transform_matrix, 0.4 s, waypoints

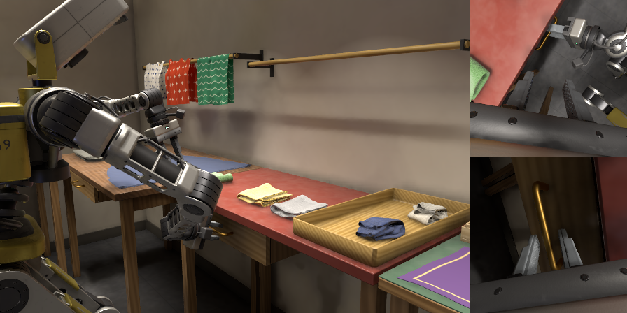R 508 -8 665, 89 27 -36, 37 0 93, 30. L 416 90 901, 25 -19 -95, -92 -36 -17, 45. Base. Camera -121 -999 1130, 57 80 -18, 81 -58 -2
right matrix: -0.252 0.372 0.893 0.508 0.963 0.002 0.270 -0.008 0.099 0.928 -0.359 0.665; gripper: 0.030
left matrix: 0.304 -0.919 0.253 0.416 -0.915 -0.355 -0.192 0.090 0.267 -0.173 -0.948 0.901; gripper: 0.045
base: 0.000 0.000 0.000

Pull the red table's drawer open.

right matrix: -0.251 0.383 0.889 0.508 0.963 0.004 0.270 -0.008 0.100 0.924 -0.370 0.665; gripper: 0.024
left matrix: 0.303 -0.918 0.255 0.416 -0.915 -0.355 -0.191 0.090 0.266 -0.175 -0.948 0.900
base: 0.001 0.000 0.000
